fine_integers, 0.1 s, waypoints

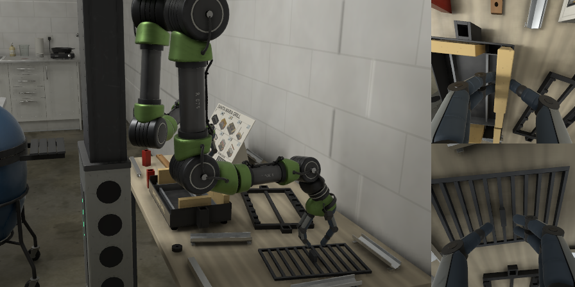R 473 -174 69, -7 1 -100, -99 15 7, 34, tips 0 -26 145, 12 25 146, -12 25 147. L 311 443 145, -5 0 -100, 100 0 -5, 16, tips 0 16 143, 12 -17 145, -12 -17 145. Base. Camera -247 -1331 728, 31 91 -26, 95 -32 2
47257,-17426,6892,20216,-23448,-863,3415,0,-2605,14533,1152,2520,14640,-1151,2522,14685,31083,44339,14513,-21973,-22015,583,1552,0,1581,14309,1151,-1680,14532,-1151,-1682,14526,0,0,0

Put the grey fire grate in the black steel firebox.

47283,-17487,6950,20213,-23506,-929,3418,0,-2630,14538,1152,2484,14713,-1152,2512,14691,31273,44275,12313,-21913,-21959,392,0,0,-970,13062,1151,761,13343,-1152,759,13337,54,-12,8
